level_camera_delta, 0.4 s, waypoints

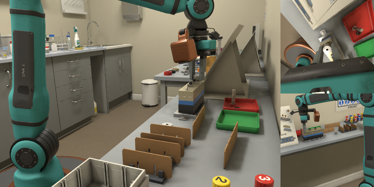R 189 147 812, 0 100 0, 74 0 -67, 26. Camera 244, -1 24 97, 100 4 0

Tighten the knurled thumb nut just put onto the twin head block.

R500499500500501500510
